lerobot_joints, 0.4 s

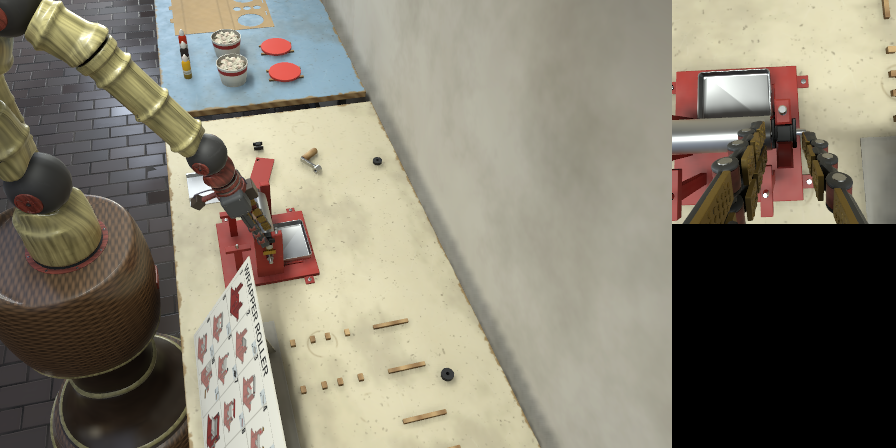R joints 13 -15 43 117 15 17 -25, 474 -81 173, 34 0 -94, -2 -100 0, 36. Torso joints 221. Base. Camera 383 -959 1176, 20 64 -74, 97 -26 4
{"j1.pos": 13.0, "j2.pos": -15.1, "j3.pos": 42.5, "j4.pos": 116.9, "j5.pos": 14.7, "j6.pos": 16.6, "j7.pos": -25.5, "grip.pos": 28, "t1.pos": 220.6, "forward.pos": 0.0, "left.pos": 0.0, "turn_left.pos": 0.0}

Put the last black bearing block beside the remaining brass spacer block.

{"j1.pos": 8.2, "j2.pos": -17.4, "j3.pos": 36.8, "j4.pos": 118.7, "j5.pos": 6.9, "j6.pos": 21.9, "j7.pos": -13.5, "grip.pos": 32, "t1.pos": 220.7, "forward.pos": 0.1, "left.pos": 0.0, "turn_left.pos": 0.0}
